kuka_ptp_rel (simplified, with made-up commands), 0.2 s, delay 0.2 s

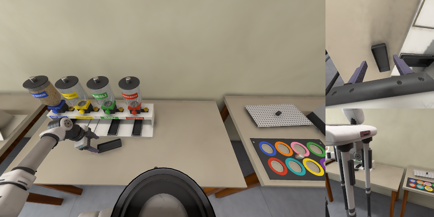R joints -103 84 104 94 81 74 -97, 557 381 76, 9 -25 -96, 95 32 1, 74. Torso joints 664. Base. Head 1 49. Camera 249 1 733, 66 1 -75, 1 -100 0

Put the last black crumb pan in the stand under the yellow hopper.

PTP_REL {A1 0.34, A2 -1.00, A3 0.99, A4 -1.19, A5 0.97, A6 -0.98, A7 0.48}
